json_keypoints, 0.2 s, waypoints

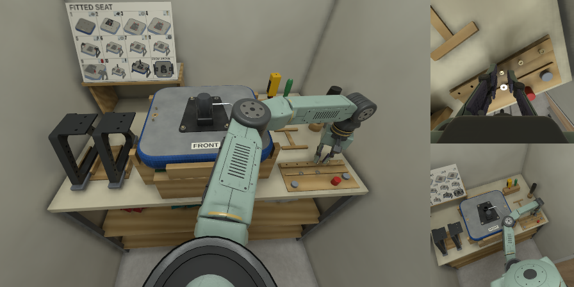R 646 -465 770, 0 0 -100, -52 -86 0, 20. Base. Head -4 47. Camera 235 -6 1329, 68 -5 -73, -7 -100 0
{"arm": {"points": [646.1, -464.3, 890.1, 656.2, -447.4, 770.0, 635.3, -482.1, 770.2]}, "base": [0.0, 0.0, 0.000], "head": [-0.069, 0.820]}

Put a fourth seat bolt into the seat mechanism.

{"arm": {"points": [645.8, -464.2, 880.3, 655.9, -447.7, 760.2, 635.0, -482.4, 760.5]}, "base": [0.0, -0.1, 0.000]}
